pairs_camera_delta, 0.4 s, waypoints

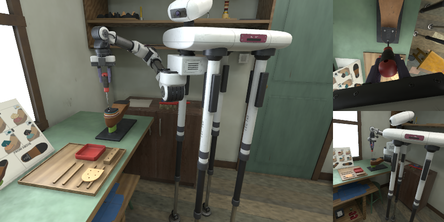R -318 -161 963, -1 94 34, 99 -3 12, 31. Base. Camera 521, 2 -94 -35

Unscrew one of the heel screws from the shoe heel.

position x=+0 y=+4 z=+3 rotation rx=+0.1 ry=-0.2 rz=-0.1 grip=-10 | base forward=+0 left=+0 turn_left=+0.0
